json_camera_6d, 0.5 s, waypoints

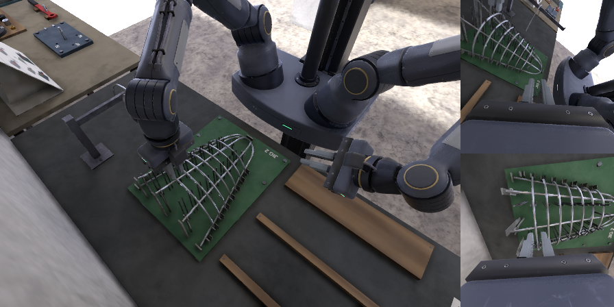R -133 42 606, 0 60 80, 66 -60 44, 15. L 181 10 575, -59 -19 79, 42 -90 9, 13. Base. Camera 684, -1 -59 -81
{"right": {"position": [-0.133, 0.042, 0.606], "rotation": [-0.748, -0.532, 0.396, 0.663, -0.603, 0.444], "gripper": 0.015}, "left": {"position": [0.181, 0.010, 0.575], "rotation": [-0.690, -0.386, -0.612, 0.422, -0.902, 0.093], "gripper": 0.013}, "base": [0.000, 0.000, 0.000]}

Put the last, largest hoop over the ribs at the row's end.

{"right": {"position": [-0.228, -0.104, 0.666], "rotation": [-0.748, -0.531, 0.397, 0.663, -0.603, 0.443], "gripper": 0.015}, "left": {"position": [0.181, 0.009, 0.575], "rotation": [-0.691, -0.386, -0.611, 0.421, -0.902, 0.094], "gripper": 0.013}, "base": [0.000, 0.000, 0.000]}
